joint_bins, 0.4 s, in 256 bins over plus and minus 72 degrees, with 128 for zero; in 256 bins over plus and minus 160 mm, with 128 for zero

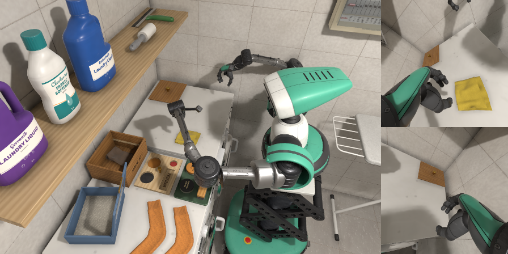R joints 115 98 -76 134 75 -94 59, 399 -379 195, 0 0 -100, 89 -46 0, 41, tips 15 19 124, 24 75 125, 6 75 126, -10 40 66, -21 39 60. L joints 100 23 -79 80 99 -64 -20, 562 -55 133, 2 -3 -100, -27 96 -3, 36, tips 15 -21 124, 24 -72 125, 6 -73 125, -10 -40 66, -21 -39 59. Torso joints 196. Base. Camera 243 861 1043, 20 -69 -70, -96 -28 0

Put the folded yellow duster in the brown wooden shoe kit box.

128 128 128 128 128 128 128 110 128 128 128 128 128 128 128 128 128 128 128 128 128 128 128 122 111 123 114 135 123 100 96 128 128 128 128 128 128 128 128 128 128 128 128 128 128 128 128 128 128 128
